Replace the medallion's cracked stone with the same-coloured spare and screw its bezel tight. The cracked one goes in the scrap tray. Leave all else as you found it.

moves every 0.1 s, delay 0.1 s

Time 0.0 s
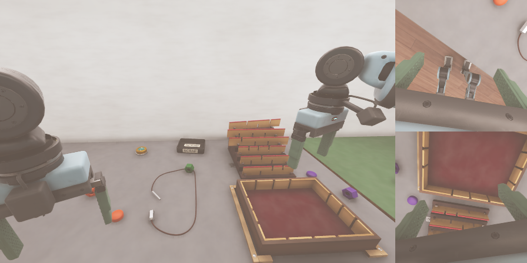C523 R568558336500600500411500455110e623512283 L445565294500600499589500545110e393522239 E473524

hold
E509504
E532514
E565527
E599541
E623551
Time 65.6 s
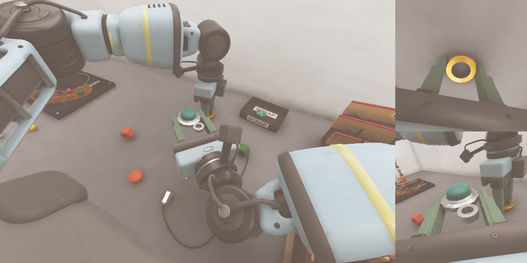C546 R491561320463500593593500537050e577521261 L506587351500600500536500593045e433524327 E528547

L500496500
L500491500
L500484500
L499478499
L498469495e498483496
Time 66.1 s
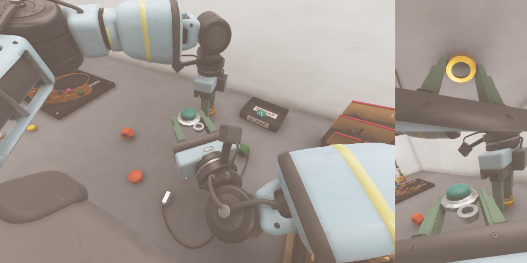C546 R491561320463500593593500537050e577521261 L506581351500600500536500593045e433521327 E528547

L496462489500499501500
L492459480
L489461472500499500500
L487464466
L486468462499499500500e482481491
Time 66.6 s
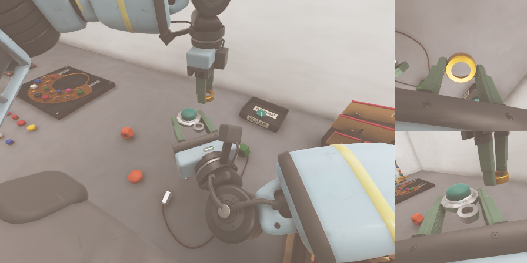C546 R491561320463500593593500537050e577521260 L501560339500600501535499594045e426511323 E528547

L485472459499498501500
L484477458
L485488461499499500500
L488498468499499500500
L493507482
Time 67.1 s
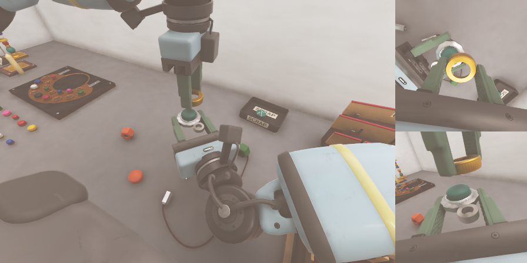C546 R491561320463500593593500537050e577521261 L494551319500600500532500595045e417505320 E528547

L498512494
L500512500
L501508501
Le499498499
L500501500
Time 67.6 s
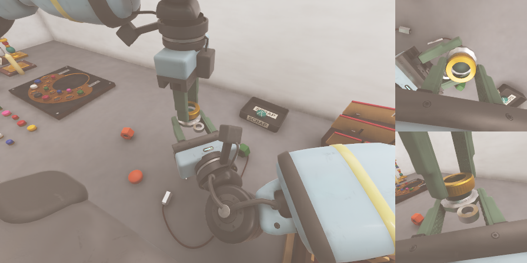C546 R491561320463500593593500537050e577521261 L493555317500600500532500595045e417506320 E528547

hold
hold
L499502500
L499504499
L500505499
L500505500
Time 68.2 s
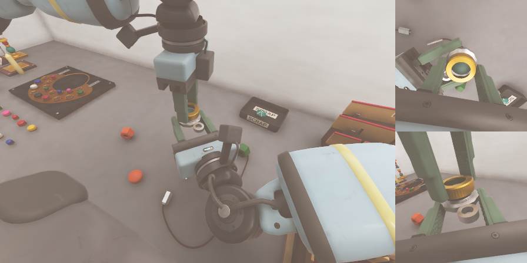C546 R491561320463500593593500537050e577521261 L493556317500600500532500595045e416506320 E528547

L500504500
L500503500501501500500
L500502500501506500500
L500501500500514500500
L500501500500525500500
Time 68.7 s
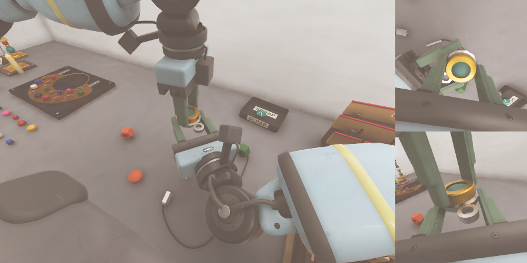C546 R491561320463500593593500537050e577521261 L493558317500600501536499593045e416507320 E528547

L500501500500535501500
L500501499500544501500e501506503
L500501499500550501500
L500501499500552501500
L500501500500553501500e501508503
